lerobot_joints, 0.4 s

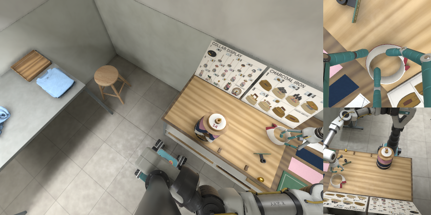R joints 107 55 -121 46 -71 83 146, 625 -551 138, -1 1 -100, 93 36 -1, 40, tips 0 -26 199, 23 13 200, -23 13 199. Torso joints 338. Base. Camera 63 21 1037, 29 22 -93, 58 -82 -1
{"j1.pos": 107.1, "j2.pos": 55.4, "j3.pos": -120.8, "j4.pos": 45.8, "j5.pos": -70.7, "j6.pos": 83.0, "j7.pos": 145.9, "grip.pos": 23, "thumb_x.pos": 0.0, "thumb_y.pos": -26.3, "thumb_z.pos": 199.3, "index_x.pos": 23.0, "index_y.pos": 13.2, "index_z.pos": 199.6, "middle_x.pos": -22.7, "middle_y.pos": 13.3, "middle_z.pos": 199.5, "t1.pos": 338.0, "forward.pos": 0.0, "left.pos": 0.0, "turn_left.pos": 0.0}

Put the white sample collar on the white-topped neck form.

{"j1.pos": 101.9, "j2.pos": 51.3, "j3.pos": -120.2, "j4.pos": 33.1, "j5.pos": -67.9, "j6.pos": 82.5, "j7.pos": 144.9, "grip.pos": 23, "thumb_x.pos": 0.0, "thumb_y.pos": -26.4, "thumb_z.pos": 199.3, "index_x.pos": 23.3, "index_y.pos": 13.6, "index_z.pos": 199.8, "middle_x.pos": -22.8, "middle_y.pos": 13.7, "middle_z.pos": 199.4, "t1.pos": 338.0, "forward.pos": 0.0, "left.pos": 0.1, "turn_left.pos": 0.0}
